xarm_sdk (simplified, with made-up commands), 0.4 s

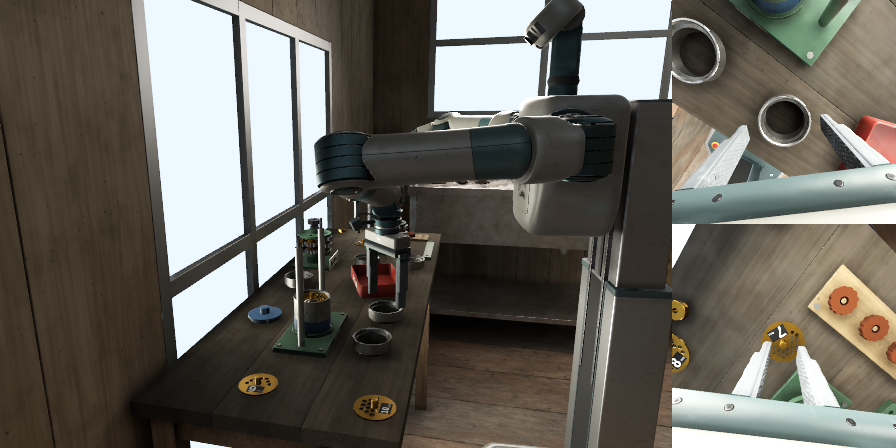R 577 -663 858, 0 0 -100, -90 -43 0, 38. L 438 28 860, 0 0 -100, 65 -76 0, 106. Base. Camera 353 1205 1323, 17 -96 -23, -98 -17 -1
right.set_servo_cartesian([577.4, -663.3, 857.9, 179.9, 0.0, -64.7])
right.set_gripper_position(252)
left.set_servo_cartesian([438.0, 28.2, 859.6, -179.9, -0.2, 40.7])
left.set_gripper_position(704)
base.move(0.0, 0.0, 0.0)

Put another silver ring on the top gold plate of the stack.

right.set_servo_cartesian([577.5, -663.2, 857.9, 179.9, 0.0, -64.8])
left.set_servo_cartesian([439.7, 28.5, 830.2, -179.9, -0.2, 40.7])
base.move(-0.1, -0.1, 0.0)
